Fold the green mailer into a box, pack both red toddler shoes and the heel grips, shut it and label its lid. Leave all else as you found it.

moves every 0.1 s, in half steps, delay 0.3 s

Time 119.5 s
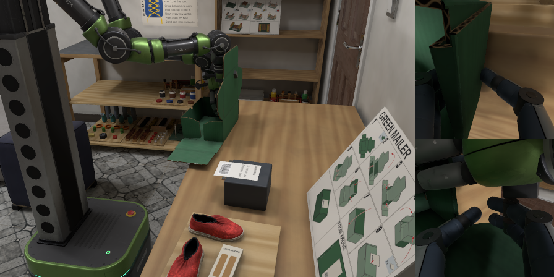C526 R519608592525569568507429570014t500484645i512515647m488515647e423554545 L510631594518595474527520594004t500501643i512480644m488479646e415569626

Lt500496499i500507498m500507498
Rt500501500i500499500m500499500
Lm500506498
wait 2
R497500497
R496502495
R497508491501502502500
R496512487503504501500
R496514487
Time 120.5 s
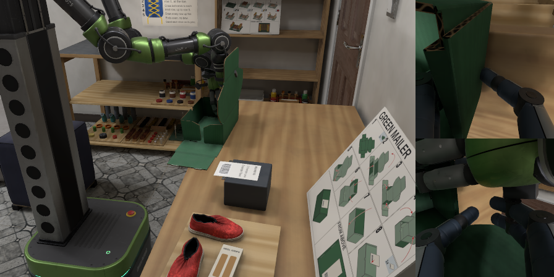C526 R519608592524570567507429570013t500484646i512515647m488515647e423554544 L510631594518595475527520594005t500502644i512480644m488479646e415569626

R496516487503504501500
R497514491
R497514491
R496514493
R495514491
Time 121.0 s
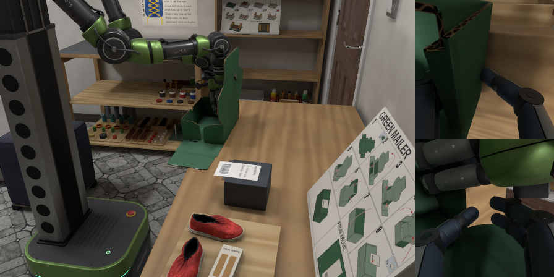C526 R519611590525569568509429570013t500484646i512514647m488515647e422555543 L510631594518595475527520594005t500502644i512480644m488479646e415569626

R495516491t500496501
R495516491t500494502 L500496500
R495516491t500492503
R496514493t500489504
Rt500487505 L500496500500498500500
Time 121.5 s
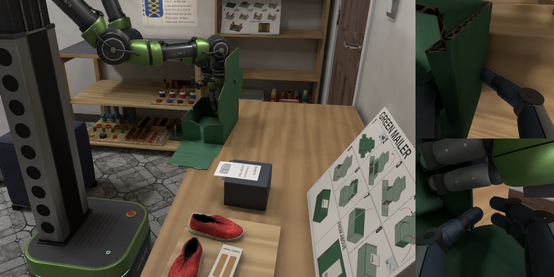C526 R518613589525569568509428569007t500491643i512514647m488515647e422555543 L509632594518595475527520594005t500502644i512480644m488479646e415569626

Rt500485505
Rt500483506
Rt500481506 L500496500500500500500
Rt500479506
Rt500478506
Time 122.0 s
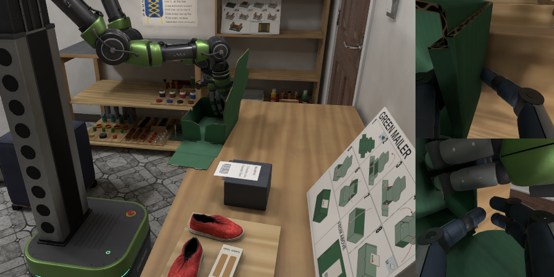C526 R518613588525569568509428569005t500493642i512514647m488515647e422555543 L509631594518595475527520594005t500502644i512480644m488479646e415569626

Rt500476506
Rt500475506
Rt500474506
Rt500473506
Rt500472506
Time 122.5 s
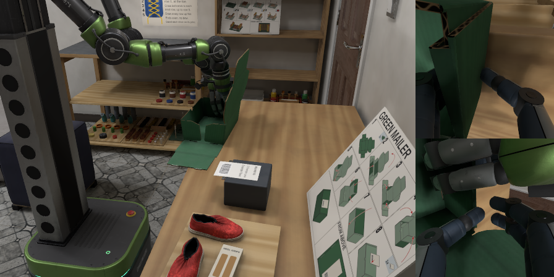C526 R518613588525569568509428569006t500491643i512514647m488515647e422555543 L509631594518595475527520594005t500502644i512480644m488479646e415568626

Rt500471506
Rt500471506
R496518493t500470506
R494522494t500470506
R493524492t500469506
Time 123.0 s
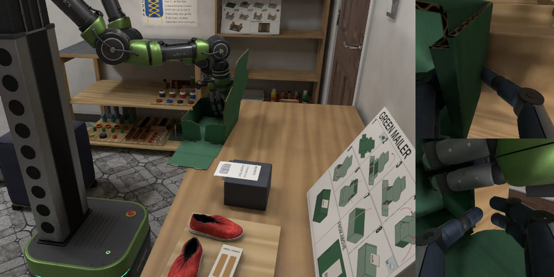C526 R518613588525568568509428569009t500488644i512514647m488515647e422555543 L509631594518595475527520594005t500502644i512480644m488479646e416568626

R493528492497500499500t500468506
R492530490t500467506
R492532490t500466506
R492536490496500499500t500465506
R490538489496500499500t500464506
